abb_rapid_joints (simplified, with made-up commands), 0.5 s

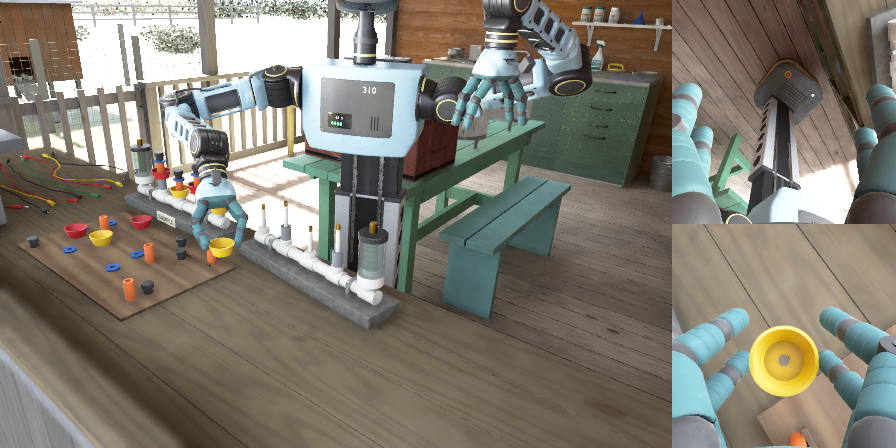R joints 68 59 -77 110 -115 49 -71, 561 -157 997, 52 38 -76, 59 -81 0, 49, tips 18 -33 131, 19 33 131, -19 33 131, -19 -33 131. L joints 160 72 -123 110 -59 115 -11, 349 340 1254, 0 0 -100, 64 -77 0, 112, tips 19 66 131, 19 -66 131, -19 -66 131, -19 66 131. Torso joints 750. Base. Camera 1413 355 1465, -88 -27 -40, -31 95 3
T_ROB_R: MoveAbsJ [67.9,58.5,-76.9,109.6,-114.6,49.5,-71.5], v10, fine, tool0;
T_ROB_R: g_MoveTo 49.2;
T_ROB_R: Set_thumb [18.4,-32.6,131.4];
T_ROB_R: Set_index [18.6,32.8,130.7];
T_ROB_R: Set_middle [-18.6,33.1,131.3];
T_ROB_R: Set_ring [-18.6,-33.4,130.8];
T_ROB_L: MoveAbsJ [160.1,72.0,-123.5,110.2,-59.3,115.0,-11.2], v10, fine, tool0;
T_ROB_L: g_MoveTo 111.7;
T_ROB_L: Set_thumb [18.6,66.1,131.0];
T_ROB_L: Set_index [18.6,-66.1,131.1];
T_ROB_L: Set_middle [-18.6,-66.1,131.1];
T_ROB_L: Set_ring [-18.6,66.1,131.0];
Set_torso [749.9];
Set_base [0.0,0.0,0.0];

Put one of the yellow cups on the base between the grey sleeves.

T_ROB_R: MoveAbsJ [75.1,36.9,-77.5,116.3,-132.7,75.1,-33.0], v300, fine, tool0;
T_ROB_R: g_MoveTo 49.3;
T_ROB_R: Set_thumb [18.4,-32.6,130.6];
T_ROB_R: Set_index [18.6,33.1,130.8];
T_ROB_R: Set_middle [-18.6,32.1,131.6];
T_ROB_R: Set_ring [-18.6,-31.4,131.8];
T_ROB_L: MoveAbsJ [160.2,72.1,-123.5,110.1,-59.2,115.0,-11.2], v10, fine, tool0;
